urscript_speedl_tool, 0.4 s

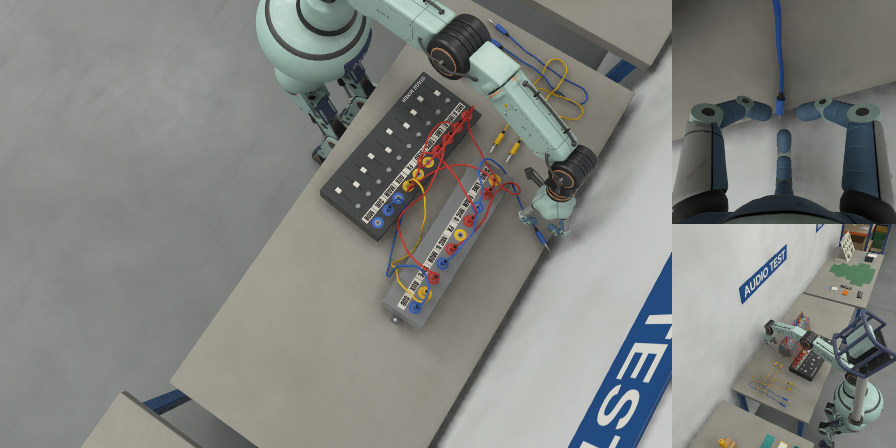R 528 1238 266, 12 96 -25, 99 -11 5, 30, tips 0 -23 133, 20 12 132, -20 12 133. Base. Camera 2143, 0 98 21, 100 0 0

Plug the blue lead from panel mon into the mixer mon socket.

speedl(in_tool([0.002, 0.002, 0.011, -0.01, 0.01, -0.03]), a=5)
rq_move(200)
set_thumb([0.000, 0.000, 0.000])
set_index([0.000, 0.000, 0.000])
set_middle([0.000, 0.000, 0.000])
set_base([0.000, 0.000, 0.000])
